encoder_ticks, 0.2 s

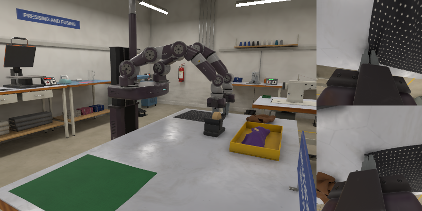R joints -19 60 8 68 0 45 108, 545 -18 882, 0 0 -100, -100 -2 0, 2. L joints 1 51 18 71 1 41 -89, 548 192 882, 0 -1 -100, -100 -4 0, 8. Torso joints 741. Base. Camera 910 -1234 1195, -52 84 -19, 85 52 0
1827,2727,2136,2818,2048,2561,3280,2,2054,2630,2248,2853,2056,2511,1039,8,741,0,0,2048

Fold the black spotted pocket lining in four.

1821,2681,2147,2861,2048,2553,3286,0,2054,2585,2257,2891,2055,2507,1038,4,741,0,0,2048
